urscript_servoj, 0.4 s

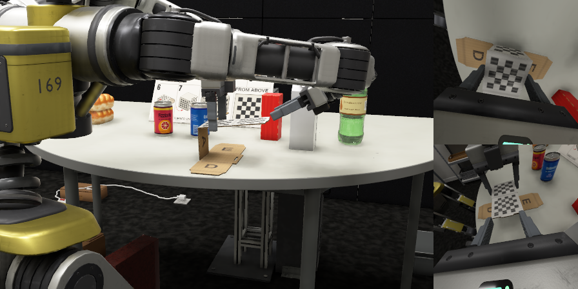R joints 80 45 -85 57 -34 90 -97, 509 -209 127, -22 84 -50, 97 25 0, 56. L joints 115 -8 -129 70 -47 62 -16, 473 -62 93, 2 -4 -100, 97 26 1, 82. Torso joints 286. Base. Camera -557 -648 338, 84 48 -25, 50 -87 1
servoj([1.3974, 0.7919, -1.4908, 0.9912, -0.6002, 1.5691, -1.6872]) # right
rq_move(124) # right
servoj([2.0142, -0.1363, -2.2470, 1.2273, -0.8272, 1.0817, -0.2796]) # left
rq_move(64) # left
set_torso([0.286])
set_base([0.000, 0.000, 0.0000])

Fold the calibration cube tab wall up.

servoj([1.3161, 0.7689, -1.4990, 1.0453, -0.6124, 1.4607, -1.7172]) # right
servoj([1.9756, -0.1652, -2.2340, 1.1689, -0.8446, 1.1431, -0.2885]) # left
rq_move(116) # left
